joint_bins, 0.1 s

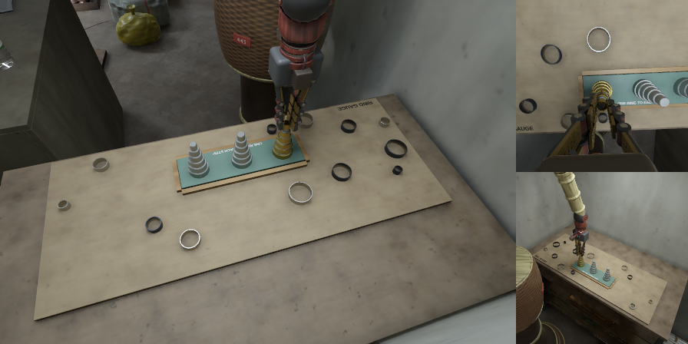R joints -34 18 44 97 0 21 -13, 432 270 142, 0 0 -100, 73 -68 0, 17. Torso joints 417. Camera 887 446 635, -50 -27 -83, -51 86 3

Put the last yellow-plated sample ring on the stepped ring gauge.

128 129 128 127 128 127 128 18 128
